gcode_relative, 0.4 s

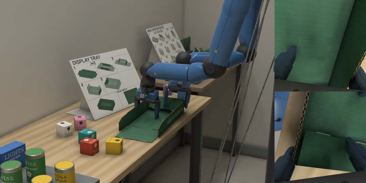R 377 -45 44, 16 -1 -99, 90 40 14, 94. L 485 68 21, 7 -18 -98, 99 -13 9, 89. Base. Camera -61 1821 653, 31 -91 -27, -95 -32 0

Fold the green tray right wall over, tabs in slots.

T1 G91 G1 X17.0 Y-21.7 Z-2.5 A-8.9 B-6.5 C27.5 S94.0
T2 G91 G1 X0.0 Y0.0 Z0.0 A0.0 B0.0 C0.0 S89.9
M100 (base) -0.2 -0.3 0.0
